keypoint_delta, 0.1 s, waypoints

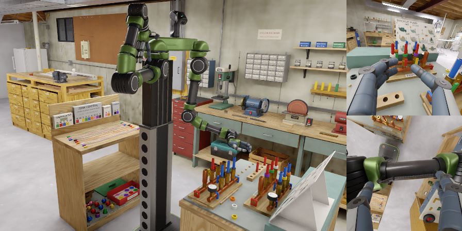R -148 90 1393, 0 100 0, -30 0 -95, 126, tips 0 -75 146, 12 74 147, -12 74 147. L 500 664 1603, 53 7 -85, -85 0 -53, 26, tips 0 22 145, 12 -21 147, -12 -21 147. Base. Camera 1733, 1 27 96, 100 -3 0

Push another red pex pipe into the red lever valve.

R500500499 L530511512522504511511504512t500500500i500500500m500500500 B500500500
